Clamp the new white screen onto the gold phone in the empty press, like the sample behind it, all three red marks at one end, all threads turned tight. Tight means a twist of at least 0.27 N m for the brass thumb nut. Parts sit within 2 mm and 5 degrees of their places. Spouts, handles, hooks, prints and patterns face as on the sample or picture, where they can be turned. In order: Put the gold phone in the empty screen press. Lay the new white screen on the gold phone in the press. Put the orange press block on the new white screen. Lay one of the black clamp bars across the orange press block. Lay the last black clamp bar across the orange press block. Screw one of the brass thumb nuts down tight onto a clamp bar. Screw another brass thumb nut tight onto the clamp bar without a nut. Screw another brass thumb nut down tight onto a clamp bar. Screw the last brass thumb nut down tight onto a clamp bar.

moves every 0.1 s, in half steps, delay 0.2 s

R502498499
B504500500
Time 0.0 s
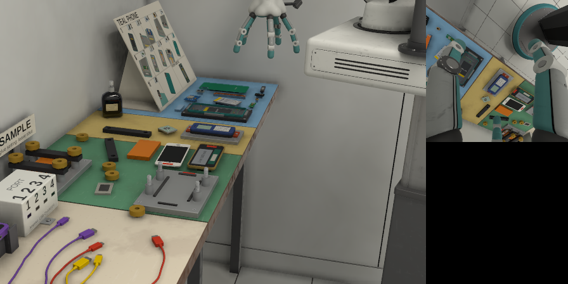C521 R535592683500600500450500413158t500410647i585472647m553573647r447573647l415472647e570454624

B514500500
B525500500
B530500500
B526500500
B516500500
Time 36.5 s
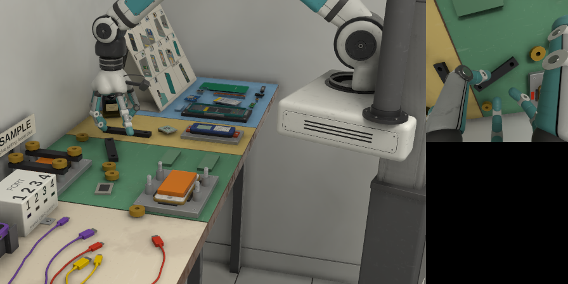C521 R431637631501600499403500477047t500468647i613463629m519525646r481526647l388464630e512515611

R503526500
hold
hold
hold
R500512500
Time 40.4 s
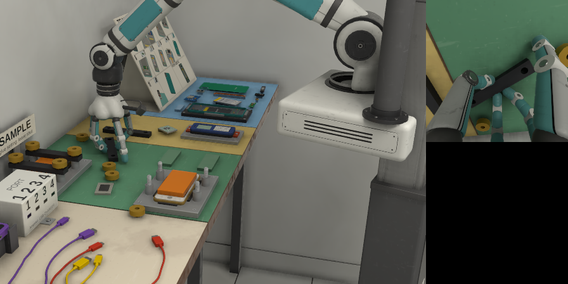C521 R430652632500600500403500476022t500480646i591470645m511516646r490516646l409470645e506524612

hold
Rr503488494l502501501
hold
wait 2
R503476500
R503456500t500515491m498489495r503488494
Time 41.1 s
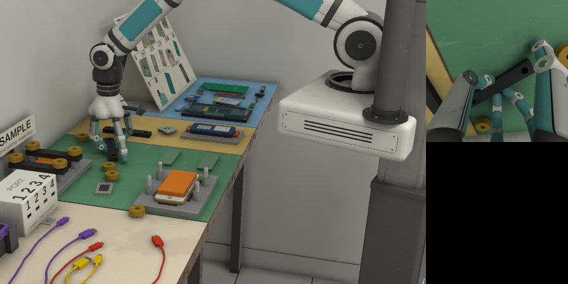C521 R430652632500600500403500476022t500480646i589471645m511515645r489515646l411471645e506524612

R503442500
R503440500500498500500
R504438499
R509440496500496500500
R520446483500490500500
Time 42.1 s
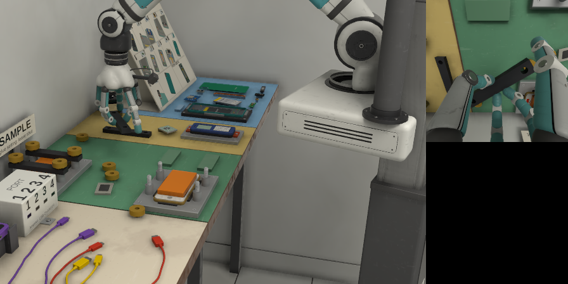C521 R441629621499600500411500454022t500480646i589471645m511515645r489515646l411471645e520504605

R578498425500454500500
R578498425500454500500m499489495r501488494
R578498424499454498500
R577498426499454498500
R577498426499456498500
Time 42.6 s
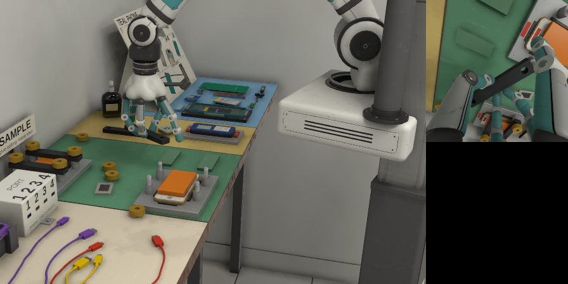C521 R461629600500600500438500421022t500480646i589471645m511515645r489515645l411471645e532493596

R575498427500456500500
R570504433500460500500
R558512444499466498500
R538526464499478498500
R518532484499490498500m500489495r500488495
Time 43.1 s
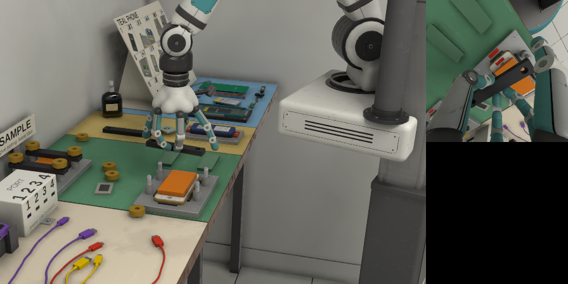C521 R479631582500600501472501404022t500480646i589471645m511515645r489515645l411471645e541487589

R508522497
hold
R503498500498500501500
hold
hold
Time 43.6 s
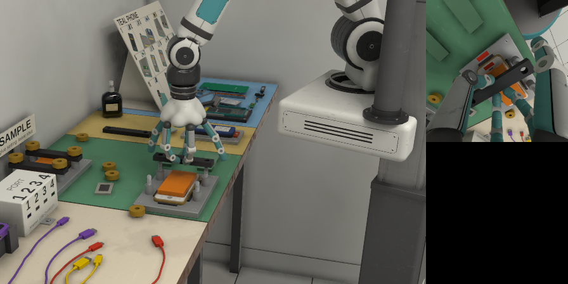C521 R482636580500600500477500403022t500479646i589471645m511515645r489515645l411471645e539489587

R501504502
R500512503
R500516500
R502516499
R503514500501498502500
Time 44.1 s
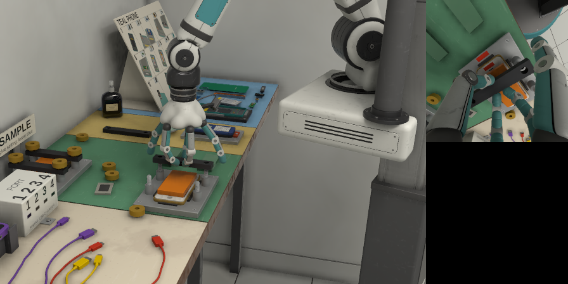C521 R481638580500600500477500403022t500479646i589471645m511515645r489515645l411471645e537490587

R501514502t500516491m501489496r499488495
R503514500
R503514500
hold
hold
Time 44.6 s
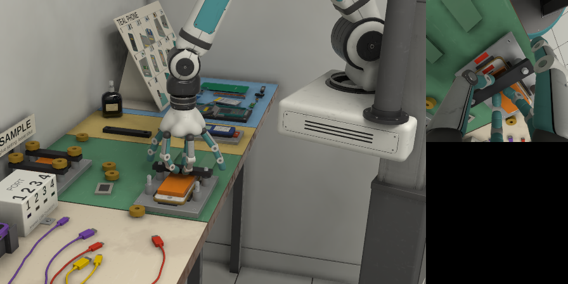C521 R481643580500600500478500403022t500480646i589471645m511515645r489515645l411471645e533492587

hold
hold
R503500500t500509496m500495498r500494498
Rt500499500m500499500r500499500
R501498502m501500500r499500500
Rm501501500r499500500
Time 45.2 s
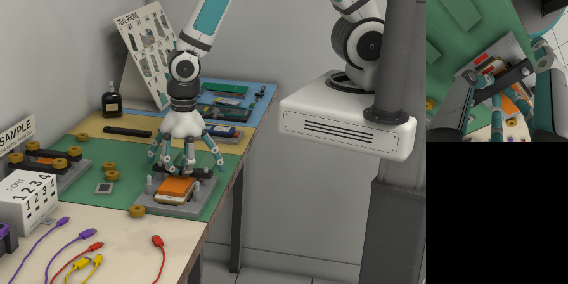C521 R481643580500600500478500403023t500479646i589471645m511515645r489515646l411471645e533493586

Rt500500499r499501500
Rt500499500m501501500
Rt500496500m503503500r497503500
Rt500496500
Rt500498500i504499498r497503500l496499498
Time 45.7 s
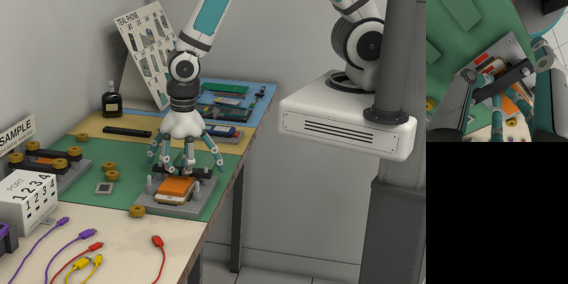C521 R481643580500600500478500403027t500477646i589471645m512517646r488516646l411471645e533493587

Ri513496492m502503500r498503500l487496492
Rm501502500r499503500l487495492
Rt500499501i513496492m501502501l487495492
R503498500i511496492l489496493
Rt500499500i510497492l491497493
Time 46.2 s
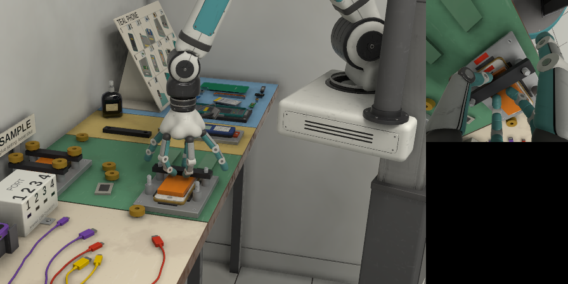C521 R481643580500600500478500403036t500474646i600468639m515520646r485521646l400468639e533493587

Ri507497494l493498494
R503486500t500497500i505498496m502503500r498503501
R502464503500502500500t500495500m503505500r497505500l497499497
R496450515500516500500m503504500
R485450536500538500500
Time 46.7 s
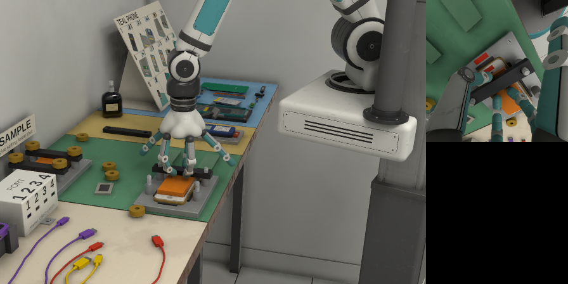C521 R481641580500600500478500403040t500471647i613463629m517522646r484523646l389464631e536491587

R471462561500564500500l499500499
R457480584500586500500
R453496597500600500500
R451500601500604500500
R451500601500606500500
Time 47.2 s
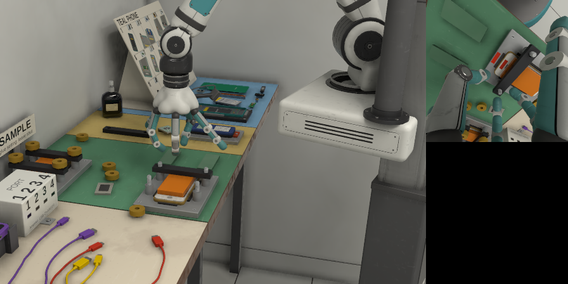C521 R474632594500600500431500428048t500468647i611464631m519526647r482526646l387464629e537490595

R451498601501606502500
R451498601501604502500
R452498600501604502500
R452498600500606500500
R452498600500606500500
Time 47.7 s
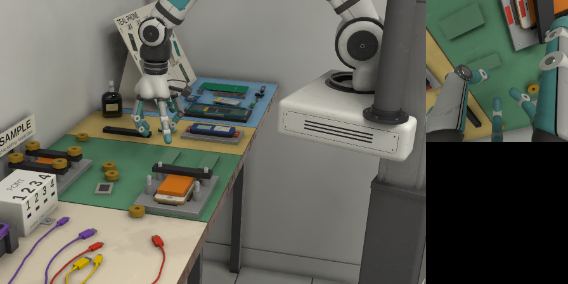C521 R460632621500600499401500517048t500468647i611464631m519526647r482526646l387464629e528497607

R451498601501606502500
R452498600503604500500
R452496600503604500500
R451498598501604502500
R458510588501592502500
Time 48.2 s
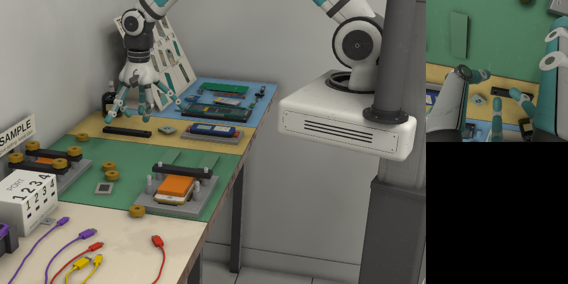C521 R446632648500600500459500591048t500468647i611464631m519526647r482526646l387464629e520508619

R470530567500570500500
R483544540501544502500
R493548518501520502500
R498536504501506502500
R502516499
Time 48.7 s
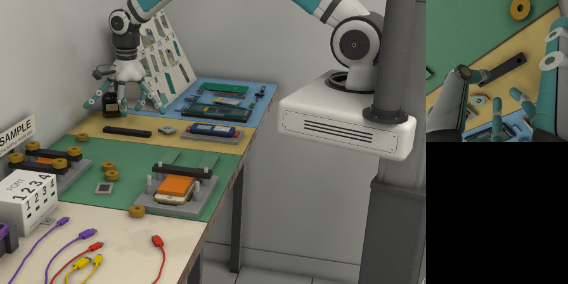C521 R437639666500600500523500597048t500468647i611464631m519526647r482526646l387464629e513522628

R503502500
hold
R503498500
R502506499
R502520499
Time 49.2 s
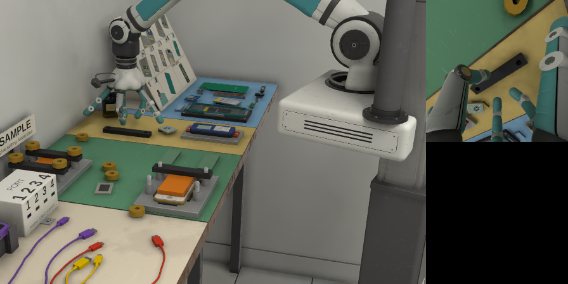C521 R437643667500600500524500597048t500468647i611464631m519526647r482526646l387464629e513523628

R502530499
R501528502
R501522502
R503520500
R503514500
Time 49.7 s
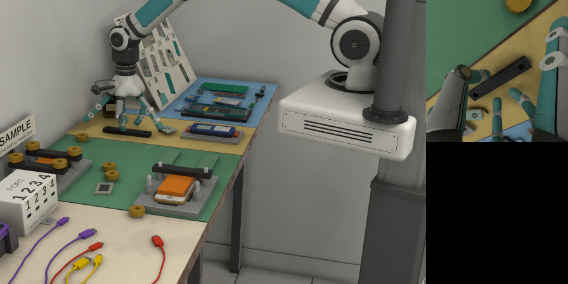C521 R437649666500600500524500597048t500468647i611464631m519526647r482526646l387464629e511527629

hold
hold
hold
R502498499t500503500m498497500r501498500
Rt500507500m496494500r503495500
Rt500510500m494492500r505492500
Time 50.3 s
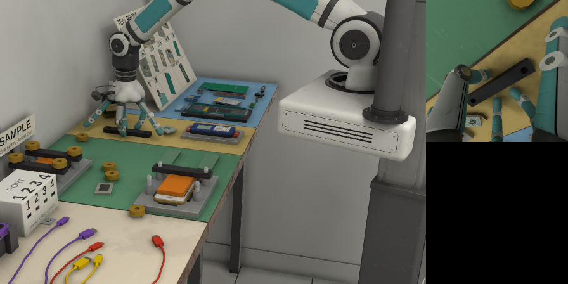C521 R437652666500600500524500597048t500468647i611464631m519526647r482526646l387464629e510529629

Rt500511500m493491500r506491500
Rt500511500m493491500r506491500
Rt500505500m496495500r504494500
Rt500502499m499498499r500499500
Rt500507496m496494496r503496497l502500502
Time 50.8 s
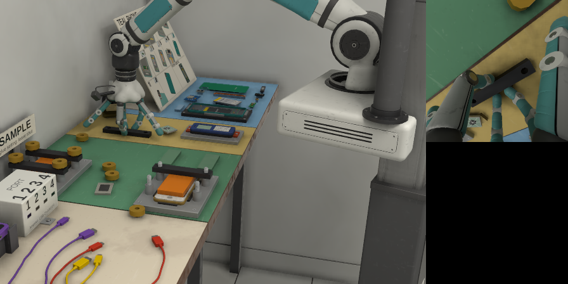C521 R436652666500600500524500597026t500480648i611464631m512517648r488517647l387464629e510529629

Rt500514492i497501502m493489493r506491494l504501504
Rt500518490i494502505m491486491r508488492l506502505
Ri493503506l506502505
Ri495502504l506502505
Ri497501502m493486492l506502505
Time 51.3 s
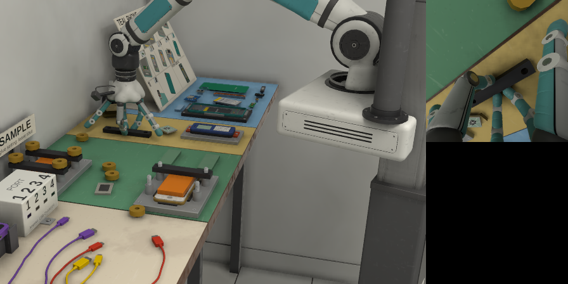C521 R437652666500600500524500597023t500481647i605466636m510516647r489516646l392465633e510529629

Rm494486492r505489494l506502504
Rl506502504
Ri502499499l506502504
Rr505488494l507502504
hold
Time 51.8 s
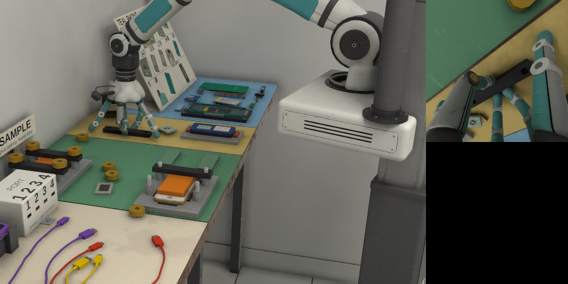C521 R437652666500600500524500597022t500481647i597469642m510516646r490516646l400468639e510529629

Rm495485492l506502503
Rr504488494l506502503
hold
Ri499500500
hold
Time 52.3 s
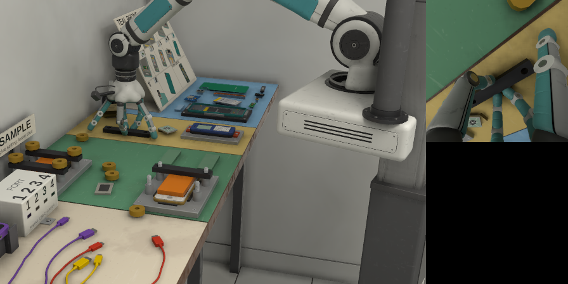C521 R437652666500600500524500597022t500481647i600467640m510516646r490516646l409470644e510529629

Ri498501501
Ri496502503m496485492
Ri495502503r503488494
hold
Ri499500500
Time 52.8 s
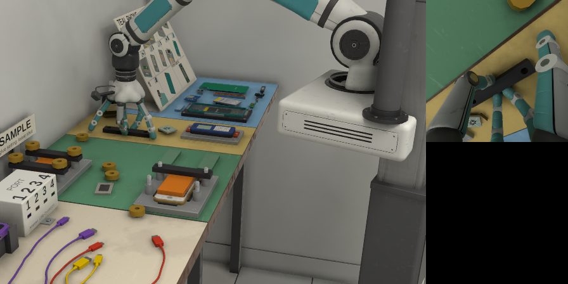C521 R437652666500600500524500597022t500481647i596469642m511516646r490516646l411471645e510529629

Ri499500500
R503486500i498501501
R503466500
R503448500i497501502m496485493r502487494
R503440500
R504438499
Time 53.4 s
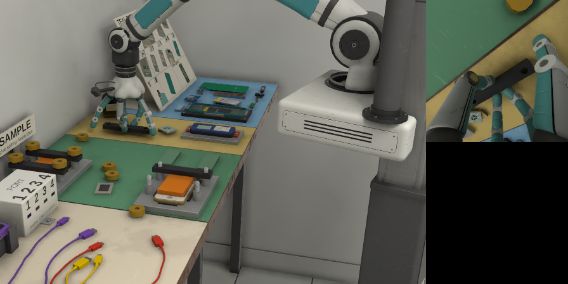C521 R437646666500600500524500597022t500481647i592470644m511516646r489516646l411471645e512525628

R503438498
R508442484i501500499m497484492
R517450463
R528464437
R536482414t500518490i499500500
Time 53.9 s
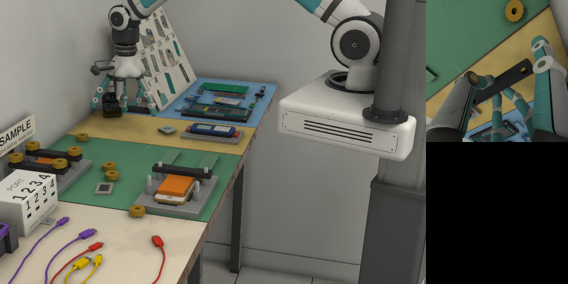C521 R438631662500600500524500597022t500481647i591471645m511515647r489516646l411471645e517515624

R541494400
R542498399
R543498401
R542498399
R542498399
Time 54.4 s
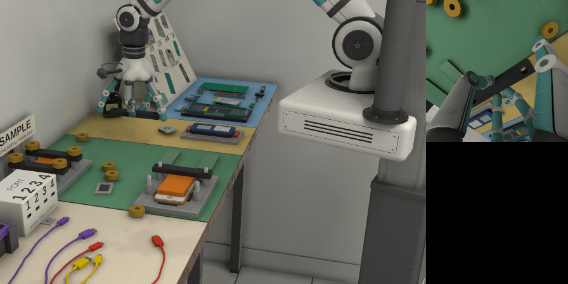C521 R448629637500600501524499597022t500481647i590471645m511515647r489516646l411471645e524502612

R542498399i499500500m498484493r501487495
R542498399
R542498399
R542498399
R542498399
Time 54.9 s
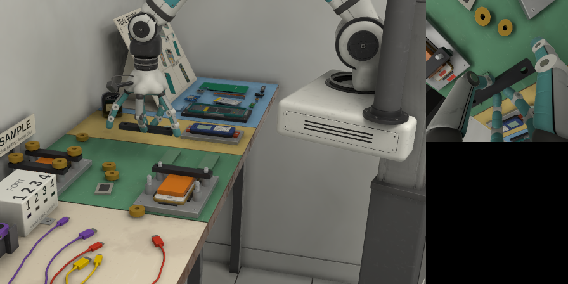C521 R459629609500600501524499597022t500481647i589471645m511515647r489516646l411471645e530494600

R542498399
R542498399
R541496400
R542496399
R541502405
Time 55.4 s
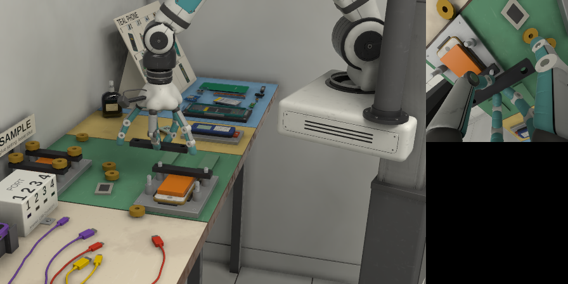C521 R469629582500600501524499597022t500481647i589471645m511515647r489516646l411471645e537490588

R537508413
R527518435
R517530465
R509530488
R503514498m499484492r500487494
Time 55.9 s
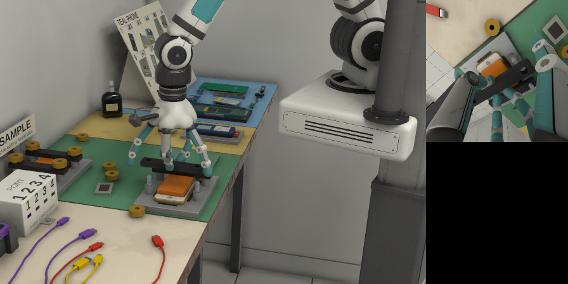C521 R477633562500600501524499597022t500481647i589471645m511515647r489516646l411471645e538491580

hold
hold
hold
R501506502499500498500
R500512503t500519489m499485493r499488495
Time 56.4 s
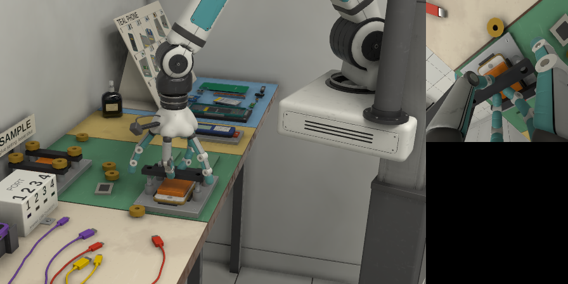C521 R477636562500600500524500597022t500480647i589471645m511515646r489515646l411471645e536491579

R500516503
R500514500498500501500
R503514500
R503514500
R503514500
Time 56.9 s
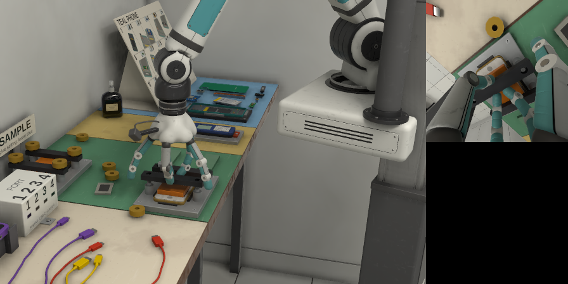C521 R477640562501600499524501597022t500480647i589471645m511515646r489515646l411471645e533494579

R503512500
R503508500
hold
hold
hold
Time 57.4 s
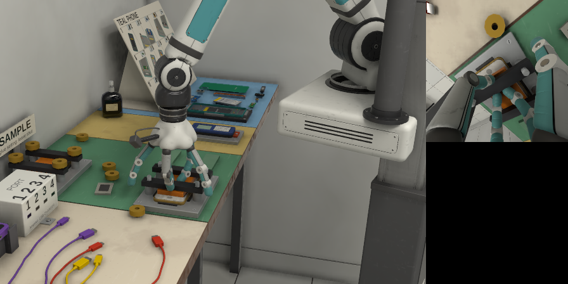C521 R477643562501600499524501597022t500480647i589471645m511515646r489515646l411471645e531495578

Rt500515492m500489496r499491497
Rt500505498m500496499r499497499
Rt500499500m501500500r499500500
hold
Rm501500500r499501500
Rt500500499m501501499
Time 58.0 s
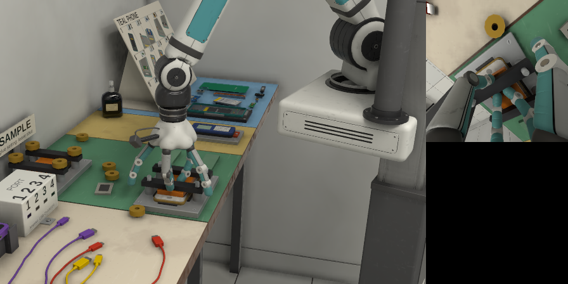C521 R477643562501600499524501597025t500478648i589471645m512516647r489516646l411471645e531495578

Rt500497499i502499499m503503499r498503499l498500499
Rt500493499i509497495m505506499r495506500l491497495
Ri513496493l485495491
Rt500497500i517495490m502504501r497503501l484495490
Ri512496492l486495490
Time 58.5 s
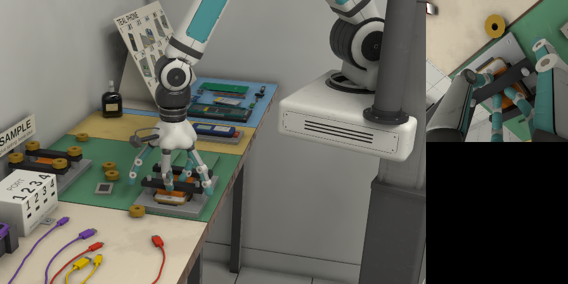C521 R477643562501600499524501597034t500474647i593470643m515520646r486520646l406470643e531495578

Rt500501500i510497492l490497492
Ri507498494
Rm500499500l496499497
hold
R501494502
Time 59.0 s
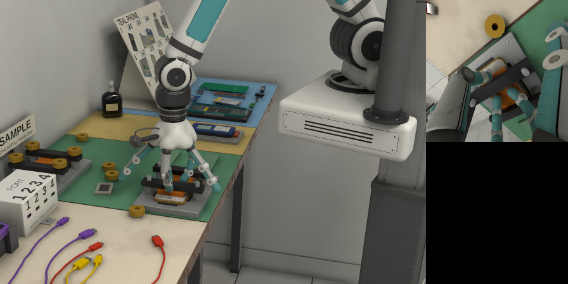C521 R477643562501600499524501597039t500472647i610464631m516523647r484522646l389464631e531495578

R501476502
R503458500501500502500
R504450502
R503454500i501499499
R503470500
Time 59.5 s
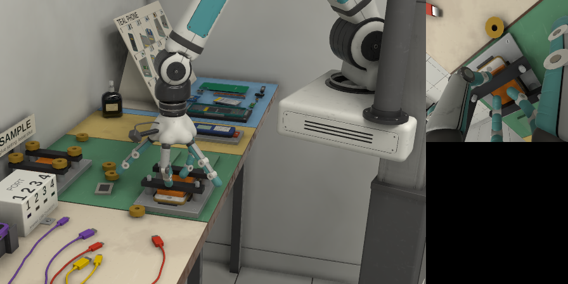C521 R477637562500600500524501597039t500472647i612464630m516522647r484522646l387464629e536492580

hold
hold
hold
hold
Rm500501500
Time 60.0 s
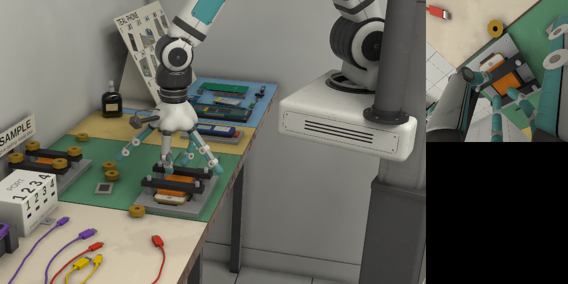C521 R477632562500600500524500597039t500472647i613463629m516522647r484522646l387464629e539490580

Rt500491503i496502504m505507503r495507503l504501503
Rt500472506i488504510m517524506r483524506l512504509
Rt500450503i479507515m529540503r471540503l521507514
Rt500450497i476508514m531543497r469543497l522507513
Rt500466495m523531494r477531494l517505509
Rt500481495
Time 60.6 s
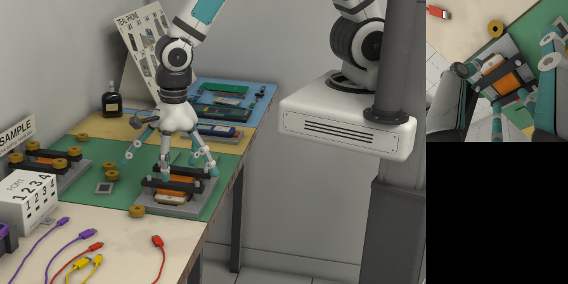C521 R477632562500600500524500597125t500428651i595469642m541556652r459556652l405469642e539490580

hold
hold
Rt500500499
R501498504500498500500t500504500i497501501m499499500r501499500l503501501
R495498516500486500500t500507500i494502500m497496499r503496500l506502500
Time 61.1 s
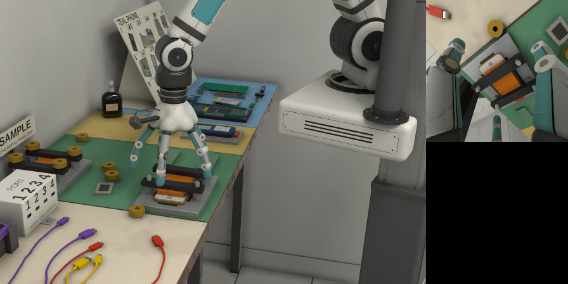C521 R477632562500600500524500597158t500409646i586472646m553572647r447572647l414472646e539490580

R488498531501472502500t500510500i491503500m495494499r505493500l509503500
R478498548501456502500t500511500i490503500m494492500r506492500l510504500
R474498562500442500500t500510500i490503500m494492500r507491500l510503500
R468498574500432500500t500507500i490503500m494491500r507491500l510503500
R465498581500426500500t500505500i489504500m493491500r507491500l511503500
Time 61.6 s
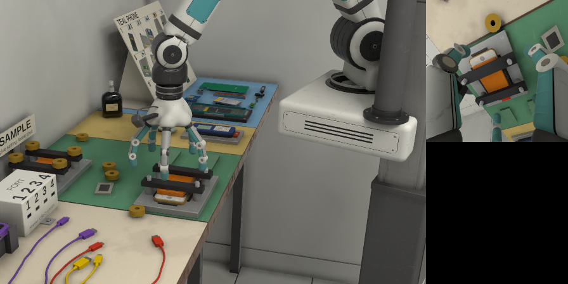C521 R472632571500600500493500600140t500423647i574476647m546564647r454563647l426476647e536491584

R463498585500420500500t500504500i489504500m493491500r507491500l511504500
R463498587500418500500t500505500i489504500m493491500r507491500l511504500
R461498589501418502500t500507500i489504500m493490500r507491500l511504500
R461498589501416502500t500508500i488504500m493490500r507491500l511504500
R459498585501416502500t500509500i488504500m493490500r507490500l511504500
